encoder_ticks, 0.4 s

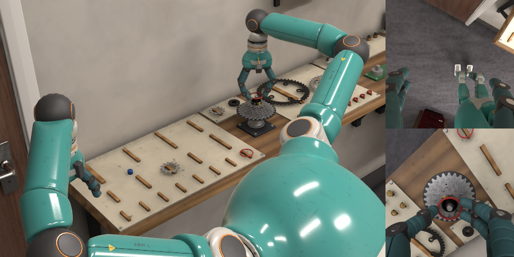R joints 101 122 -73 92 112 -93 -35, 377 -578 964, -1 4 -100, 85 53 2, 33, tips 0 -27 145, 12 24 147, -12 23 146. L joints 159 88 -94 110 -53 105 -33, 399 252 1105, 0 0 -100, 0 -100 0, 126, tips 0 75 145, 12 -74 147, -12 -74 147. Torso joints 372. Base. Camera -331 964 1913, 44 -72 -53, -87 -50 -5
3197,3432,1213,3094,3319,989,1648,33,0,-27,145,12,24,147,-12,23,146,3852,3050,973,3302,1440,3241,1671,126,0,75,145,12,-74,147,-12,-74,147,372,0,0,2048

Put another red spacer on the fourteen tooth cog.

3188,3435,1202,3104,3316,1012,1648,18,0,-21,144,12,20,146,-12,19,146,3853,3050,973,3302,1440,3241,1671,126,0,75,145,12,-74,147,-12,-74,147,372,0,0,2048
